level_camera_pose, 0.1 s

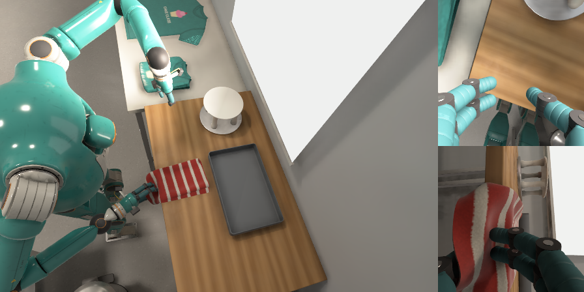R -141 1047 378, 72 13 68, 10 -99 7, 1, tips 0 -34 148, 12 -15 137, -12 -16 136. L -112 885 691, 6 99 10, 54 5 -84, 34, tips 0 27 145, 12 -25 147, -12 -25 147. Base. Camera 1059, 10 87 48, 99 -11 0
R465762344572513568510401507001t500500500i500500500m500500500 L472721423506599510554505416034t500500500i500500500m500500500 B500500500

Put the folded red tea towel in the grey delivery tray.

R465760345572511569509401507000t500544482i500499500m500499500 L472721423506599510554505416035m500500499
